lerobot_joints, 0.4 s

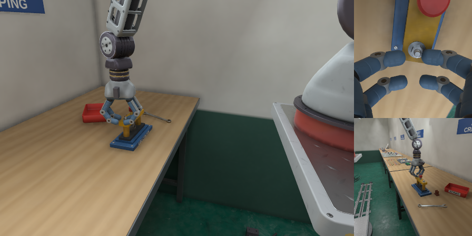R joints 22 56 97 -1 27 146, 700 -223 94, 0 0 -100, -98 -21 1, 18, tips 18 -16 130, 18 18 131, -18 16 130, -18 -16 130. Torso joints 577. Base. Camera 368 402 416, 21 -89 -40, -97 -24 4
{"j1.pos": 22.5, "j2.pos": 55.8, "j3.pos": 97.4, "j4.pos": -0.7, "j5.pos": 26.9, "j6.pos": 146.1, "grip.pos": 14, "thumb_x.pos": 18.3, "thumb_y.pos": -15.8, "thumb_z.pos": 130.4, "index_x.pos": 18.4, "index_y.pos": 18.0, "index_z.pos": 131.1, "middle_x.pos": -18.4, "middle_y.pos": 15.7, "middle_z.pos": 130.4, "ring_x.pos": -18.4, "ring_y.pos": -15.5, "ring_z.pos": 130.4, "t1.pos": 576.7, "forward.pos": 0.0, "left.pos": 0.0, "turn_left.pos": 0.0}

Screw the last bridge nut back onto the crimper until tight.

{"j1.pos": 24.6, "j2.pos": 55.8, "j3.pos": 97.5, "j4.pos": -0.8, "j5.pos": 26.8, "j6.pos": 144.2, "grip.pos": 12, "thumb_x.pos": 18.6, "thumb_y.pos": -16.1, "thumb_z.pos": 129.8, "index_x.pos": 18.4, "index_y.pos": 15.2, "index_z.pos": 130.3, "middle_x.pos": -18.4, "middle_y.pos": 15.3, "middle_z.pos": 130.3, "ring_x.pos": -18.4, "ring_y.pos": -15.4, "ring_z.pos": 130.3, "t1.pos": 576.6, "forward.pos": 0.0, "left.pos": 0.4, "turn_left.pos": 0.1}
